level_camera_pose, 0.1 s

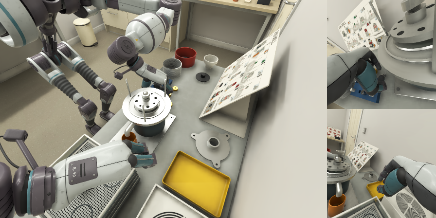R -63 360 134, 36 87 32, 89 -43 16, 15, tips 21 40 153, 30 76 154, 6 75 154. L -19 508 491, 10 100 -1, -99 10 6, 11, tips 24 -36 134, 26 -80 136, 9 -54 93. Base. Camera 540, 0 77 63, 100 -1 0
R484590284536587532589457516015t500500500i500500500m500500500 L495627373510600499401510506011t500500500i500500500m500500500 B500500500

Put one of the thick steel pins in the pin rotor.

L495629373510600499401510506011
